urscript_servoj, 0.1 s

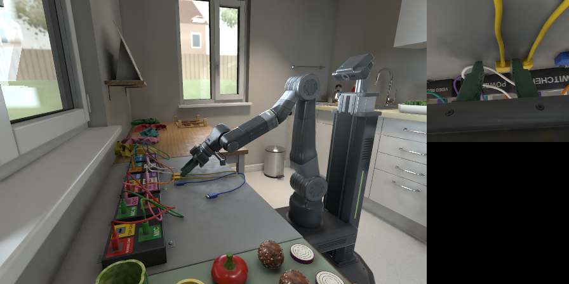R joints 2 16 100 -18 17 -157, 604 -106 768, 73 -13 -67, 17 99 0, 36. Torso joints 96. Base. Camera 712 714 1103, -27 -93 -25, -96 28 -2
servoj([0.0430, 0.2864, 1.7392, -0.3223, 0.3002, -2.7477])
rq_move(172)
set_torso([0.096])
set_base([0.000, 0.000, 0.0000])

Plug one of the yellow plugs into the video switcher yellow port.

servoj([0.0362, 0.2886, 1.7423, -0.3443, 0.2970, -2.7213])
set_base([0.000, 0.000, 0.0001])
